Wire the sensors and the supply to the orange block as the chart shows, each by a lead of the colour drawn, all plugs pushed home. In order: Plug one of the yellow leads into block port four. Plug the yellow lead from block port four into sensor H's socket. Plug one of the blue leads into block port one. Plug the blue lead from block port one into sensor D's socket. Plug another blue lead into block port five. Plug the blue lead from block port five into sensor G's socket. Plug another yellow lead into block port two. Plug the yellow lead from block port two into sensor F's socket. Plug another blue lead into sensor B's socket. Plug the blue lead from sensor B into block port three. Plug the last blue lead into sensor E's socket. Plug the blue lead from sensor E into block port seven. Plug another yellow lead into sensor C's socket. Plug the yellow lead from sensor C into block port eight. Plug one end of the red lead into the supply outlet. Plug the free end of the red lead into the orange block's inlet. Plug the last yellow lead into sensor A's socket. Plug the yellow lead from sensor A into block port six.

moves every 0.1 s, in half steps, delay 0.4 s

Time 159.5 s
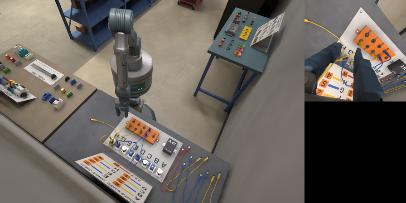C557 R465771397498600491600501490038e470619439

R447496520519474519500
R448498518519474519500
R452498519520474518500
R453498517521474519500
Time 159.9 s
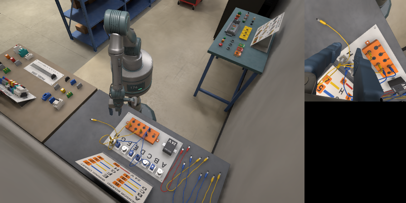C557 R453771401488599503599512511038e466620438

R454498516521474520500
R456500515520474521500
R457502514520474520500
R458504515519476520500
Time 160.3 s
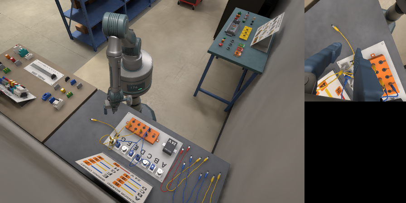C557 R442771404474596513593520532038e465622435

R460506514519476519500
R468504512517480517500
R479502509513486511500
R491500507506492507500
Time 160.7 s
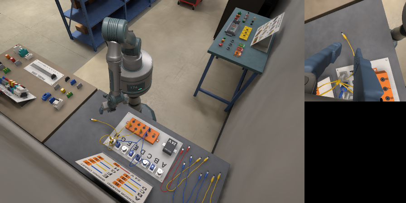C557 R433772407459589520582526551038e465626430

hold
hold
hold
hold
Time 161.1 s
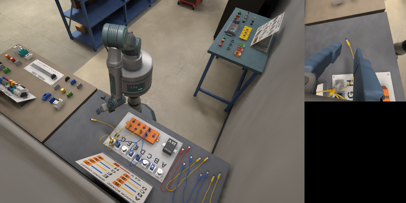C557 R428773408450583523574527562038e465630426

hold
R503498503
R505498504
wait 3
R480500506502504501500
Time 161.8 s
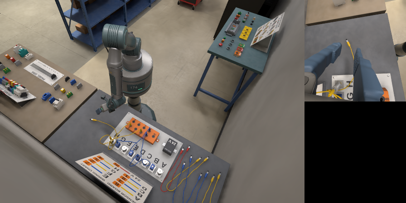C557 R428773408449583523573528562038e465630426

R460504511503506503500
R454508510509498510500
R465508507515484515500
R474510506519476517500
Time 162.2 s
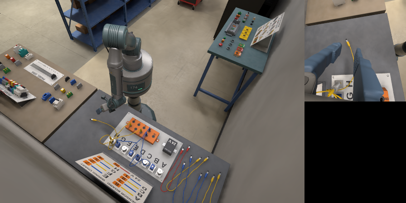C557 R427773409449583524574528562038e464630426

R476512505521474516500
R477516506522474515500
R479518505521474516500
R484520504519472516500
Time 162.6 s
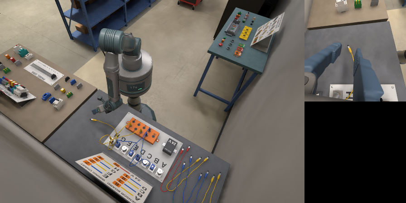C557 R419775410441576527566527570038e462636422

R486520503519472515500
R488522503519474514500
R487522503520474514500
R489524501520472513500
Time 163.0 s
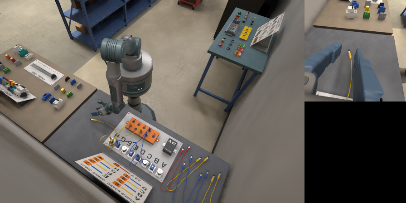C557 R414780410428565525549521584038e463644415

R490524501520472515500
R491524502518472513500
R494524502518470512500
R494526501517470511500
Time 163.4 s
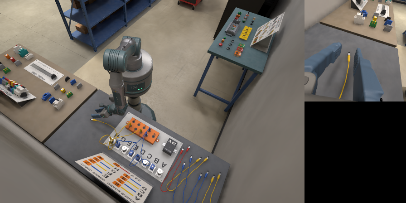C557 R411785410419555519530512595038e465655408

R494530502516472511500
R494536503513482508500
R496540504
R497526503
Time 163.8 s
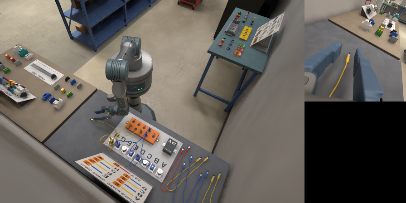C557 R409790410411546508509501600038e466666403

R499508502500500500500
hold
hold
hold
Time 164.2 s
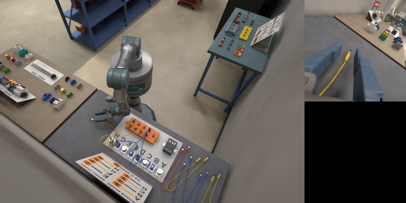C557 R408798410409542504501495600038e466676400

hold
hold
hold
R502496501
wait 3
R485512502500508500483
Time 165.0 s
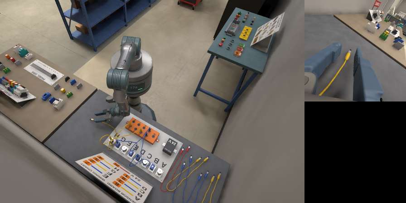C557 R408798410409542504501494600038e466676400

R471524499498516499500
R463532498498520499500
R467530499498518500500
R480528501500512500500
R494526503
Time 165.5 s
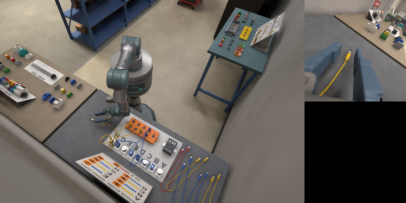C557 R406799410410542507505494600032e463678400

R502520502
R504516503
R502510500
R500508498
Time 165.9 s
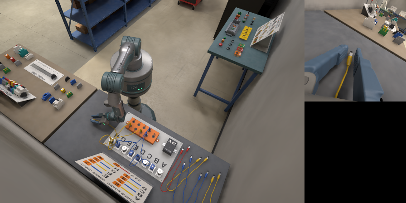C557 R400806409411542517516495599021e458684399

hold
hold
R500502500498500500479
hold
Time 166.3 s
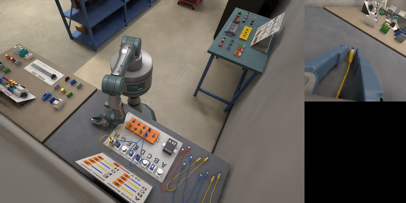C557 R400809409411542516516495599021e458687399

hold
hold
hold
hold
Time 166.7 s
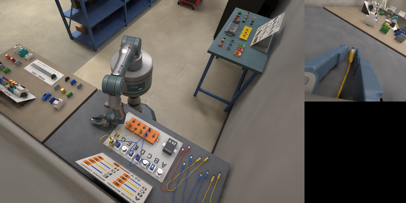C557 R400809409411542517516495599019e458688399

R500496500
R500486500
R500468500500500498500
R502448502
R502448504
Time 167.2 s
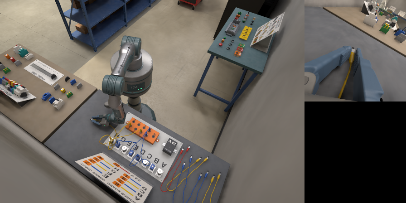C557 R400809409411542517516495599012e458687399

R502470504
hold
hold
hold
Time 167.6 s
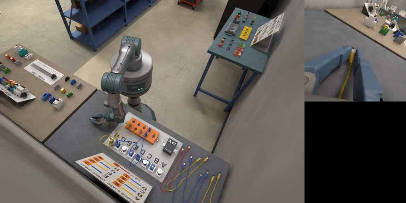C557 R400803408411543516516495599012e458679401

hold
R506476499496502500500
R513454494492506497500
R519442491485520491500
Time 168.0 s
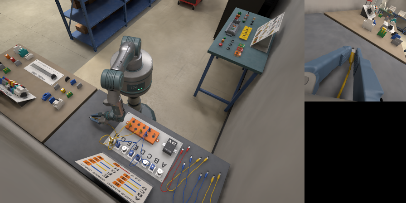C557 R400801408411543517516495599012e458678401

R520442493477534485500
R521446491473542480500
R522450490472542478500
R525452487471542476500
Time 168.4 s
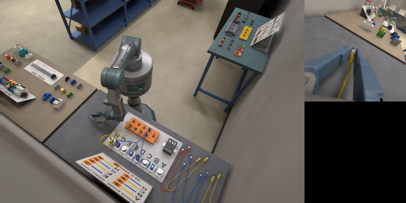C557 R402795407412545518519498598012e460669403

R529454485467540475500
R535458480467538474500
R539462477467536474500
R541466472465536473500
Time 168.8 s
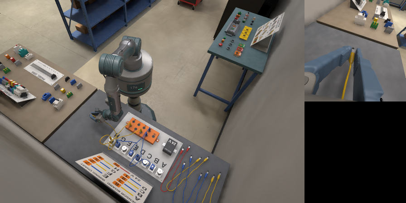C557 R406785405426560531546511588012e458652411

R545468469466534472500
R549474465465534472500
R552478461465532472500
R556484457463532471500
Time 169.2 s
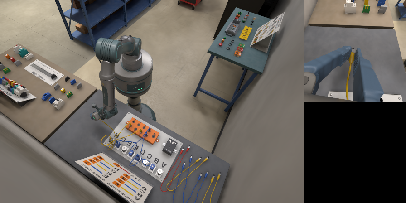C557 R413777400447579531570520569012e456638421

R558488454462534470500
R561492451464534471500
R564494446464534473500
R569498443463534475500
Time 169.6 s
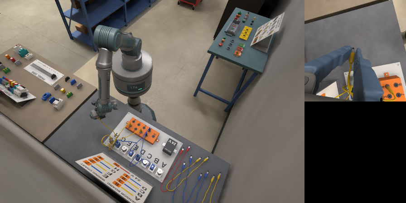C557 R423772393469593520587519545011e456630428

R572498440464536475500
R575496437462538479500
R577496432463538481500
R581496431464538488500
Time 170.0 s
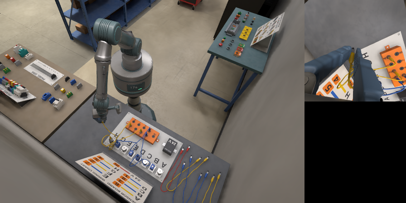C557 R435771382490599501598510519011e456627432

R578498432468538492500
R558500451477528495500
R535502471487516498500
R522502480491510498500
